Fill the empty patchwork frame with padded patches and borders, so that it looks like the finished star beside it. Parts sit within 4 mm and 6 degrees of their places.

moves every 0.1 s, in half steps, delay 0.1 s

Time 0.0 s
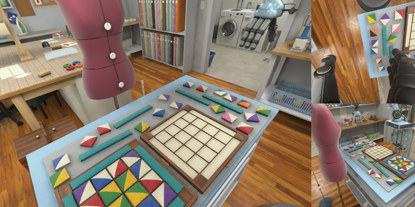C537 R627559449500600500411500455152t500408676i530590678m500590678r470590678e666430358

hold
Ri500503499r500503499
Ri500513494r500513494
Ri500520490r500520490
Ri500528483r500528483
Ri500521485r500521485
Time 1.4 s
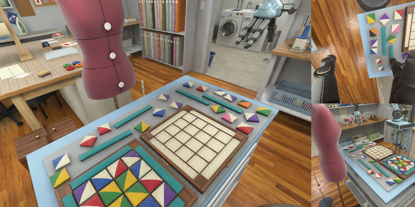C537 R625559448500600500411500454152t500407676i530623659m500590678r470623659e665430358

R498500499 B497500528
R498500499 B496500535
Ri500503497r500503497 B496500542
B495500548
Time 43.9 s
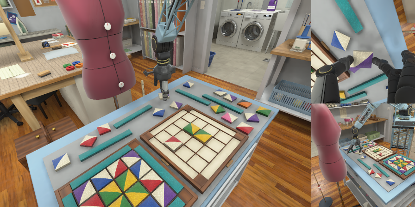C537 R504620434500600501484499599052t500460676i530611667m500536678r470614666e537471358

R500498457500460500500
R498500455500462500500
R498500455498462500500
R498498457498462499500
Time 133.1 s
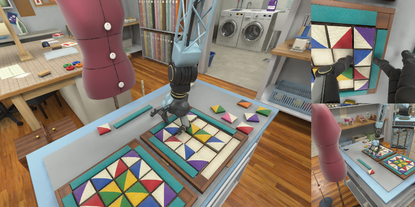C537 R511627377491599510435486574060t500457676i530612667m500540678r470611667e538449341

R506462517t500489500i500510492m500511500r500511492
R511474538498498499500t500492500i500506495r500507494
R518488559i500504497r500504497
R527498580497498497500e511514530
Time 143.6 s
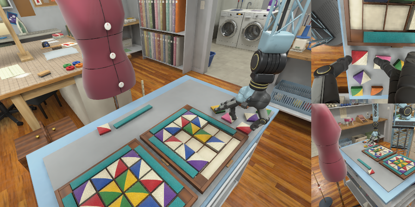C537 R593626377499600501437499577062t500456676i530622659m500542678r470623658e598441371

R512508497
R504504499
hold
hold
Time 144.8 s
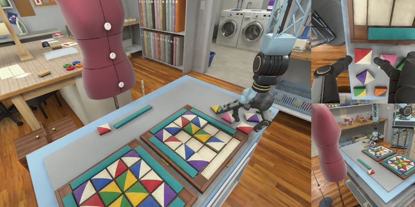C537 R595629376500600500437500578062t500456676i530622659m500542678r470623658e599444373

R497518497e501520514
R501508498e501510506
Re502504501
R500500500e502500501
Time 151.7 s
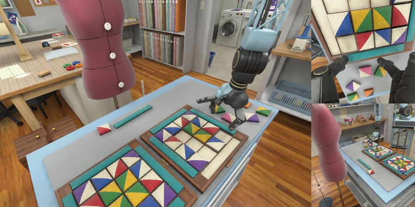C537 R569620379493599513454486588085t500445676i530625657m500553678r470621660e590437365

R580502532493534498500r500503497
R582504534493534498500r500504496
R582508534493536498500
R580512532493536498500
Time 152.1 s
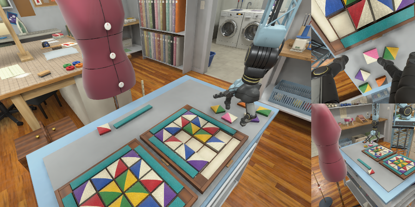C537 R586620385498600509478491597085t500445676i530625657m500553678r470623658e597437367

R580516532491534498500
R575518529492532500500
R566520525494532499500
R555520522496528499500e501524520
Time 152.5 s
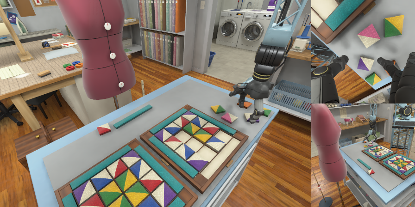C537 R603624392500600503503497600085t500445676i530625657m500553678r470625657e601440371

R536516514496520499500e495520515
R519512510498514499500e498514511
R511508502e499508506
R506504501500504500500e499504504
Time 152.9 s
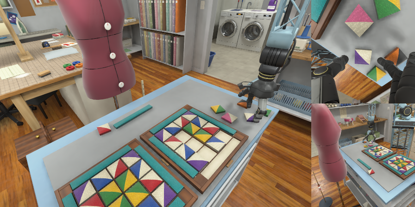C537 R611627395500600500520500598085t500445676i530625657m500553678r470625657e602444374

hold
R500500500
hold
hold
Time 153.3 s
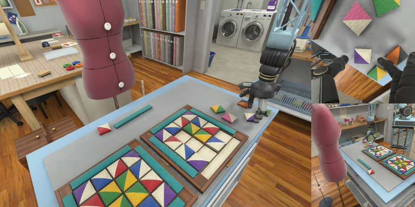C537 R612628395500600500522501598085t500445676i530625657m500553678r470625657e602445375

hold
R500506498502498500500t500503500m500497500
R499514496t500506500m500493500
R499522496t500510500m500490500
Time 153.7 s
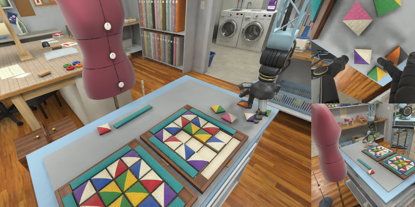C537 R612629395500600500521500598083t500445676i530625657m500552678r470625657e603445375

R498522500t500511500m500489500
R500518500t500512500m500488500
R500512500t500512500m500488500
Rt500512500m500488500
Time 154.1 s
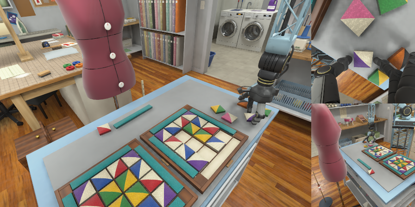C537 R612633395500600500521500598058t500458676i530625657m500538678r470625657e606449378

Rt500508500m500499500
Rt500503499i500499501m500495499r500498502
R500498500i500496503r500494505
R500488500i500495505r500493506
R500476498i500495504r500492506
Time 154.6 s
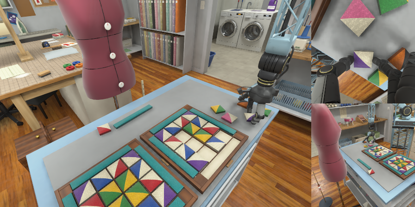C537 R612633395500600500521500598052t500461677i530623658m500537679r470623658e607449378

R495464497500496500500i500493505r500493505
R487460491502492500500i500494505r500493505
R473462482504484499500i500494505
R460468470504476499500
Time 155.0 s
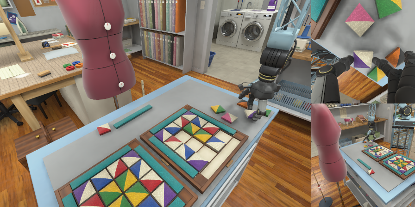C537 R611626394500600501518499598052t500461676i530616664m500536679r470614665e603443374

R448476461506470499500i500499500
R438482455506466501500i500503498r500499501
R437488451506466501500i500502498
R435494454506466501500i500499500
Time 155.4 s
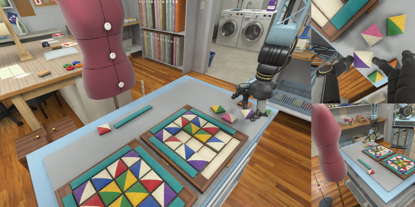C537 R600621387500600505497495600052t500461676i530613666m500536679r470611667e603437368

R433498452507466502500i500501499
R435500452505466503500
R437500453505466503500
R435500454507466502500e494510508
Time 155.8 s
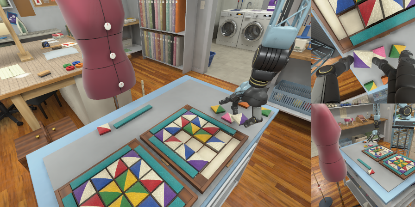C537 R586620377497599510472490596052t500461676i530612668m500536679r470611668e602436368

R438500455507466504500e494510508
R442500456505466505500e487512507
R448504461503468505500
R458510469503472503500
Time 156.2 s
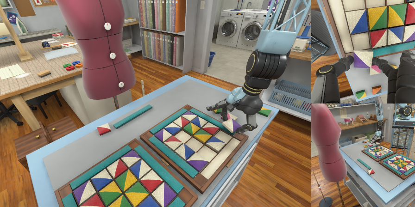C537 R573620368492599514449484585052t500461676i530613667m500536679r470611668e599438369

R473512482503480503500
R483510488503486503500
R492508494
R499504496500498500500
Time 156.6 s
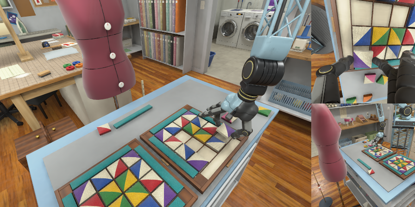C537 R566622363488598514437481575052t500461676i530613667m500536679r470611668e597442371

R500502500
R500500500
hold
hold
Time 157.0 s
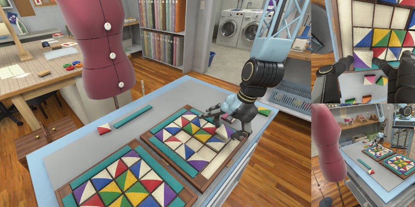C537 R566623362488598514436481574052t500461676i530613667m500536679r470611668e596443372

hold
R500508500500498500500
R500518500
R500524502
R500522502
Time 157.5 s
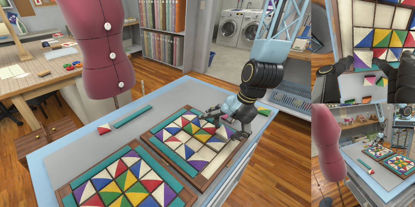C537 R566624362488598514435481574052t500461676i530613667m500536679r470611668e596445373

R502516500
R501512498
R500506500
hold
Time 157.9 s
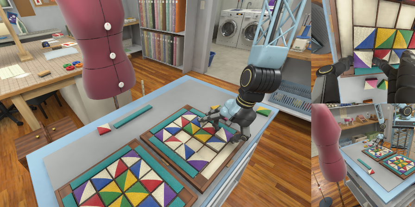C537 R566628363488598514435481574052t500461676i530613667m500536679r470611668e596449377

hold
Rt500502500i500503498m500496499
R500502500t500501500i500501499m500499500
Rt500499500i500499500m500501500
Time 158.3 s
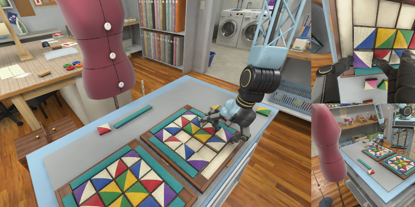C537 R566628363488598514435482574052t500461676i530614666m500536679r470611668e596449377

Ri500499501
Rt500498500i500498502m500501500
R500498500i500497502
R500488500t500495500i500499500m500503500
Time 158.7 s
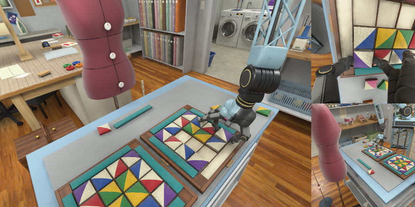C537 R566628363488598514435482574054t500461676i530614666m500538679r470611668e596449377

R500474500t500492500i500506496m500507500r500505497
R507464504t500490500i500511492m500509499r500509493
R514462509498500499500t500489500i500509493m500511499r500510492
R532472523t500490500i500506496m500510500r500508493
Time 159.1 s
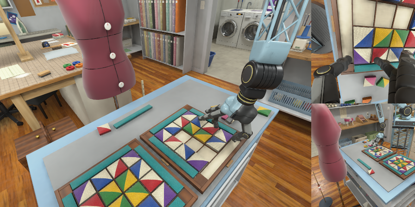C537 R566624363488598514435481574067t500454676i530613667m500544679r470615665e596444373

R549486534495498497500t500494500i500507494r500506495e540476488
R570496545495498497500i500507494m500503500e550486496
R578498553495498497500e549488497
R583500554495498495500i500504496r500501499e545490498
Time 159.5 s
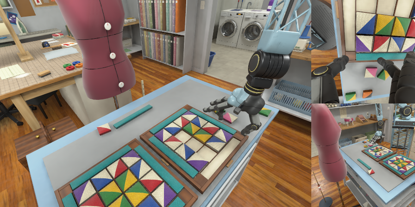C537 R576620370489599511434484574084t500445676i530621660m500553678r470624658e604438369

R583500556497498495500
R584500558497500495500i500503497
R583500556497500495500i500504496
R583500554495498495500i500503497
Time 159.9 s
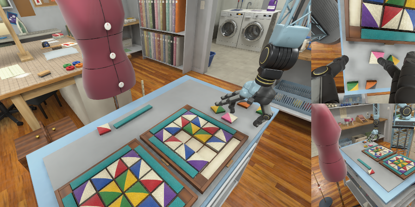C537 R594620381492599508433489573085t500445676i530621660m500553678r470625657e613437369

R583502556495498495500i500503497
R583508556497498495500
R583512554497498495500i500503497
R581516555497500495500
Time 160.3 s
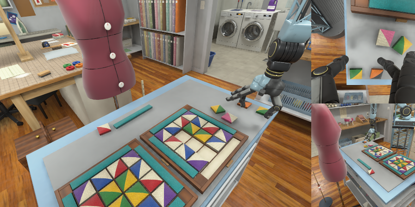C537 R612621393495600504431493572085t500445676i530621661m500553678r470625657e620438370

R576518552497500495500
R566520544497498495500i500503497
R553520535497498495500
R537516524i500503497
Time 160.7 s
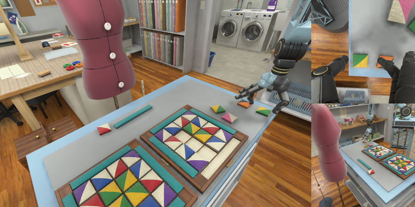C537 R628625403498600501431498572085t500445676i530619662m500553678r470625657e625443374

R522512515500500498500i500503497
R510508508i500503497
Ri500503497
R500502500
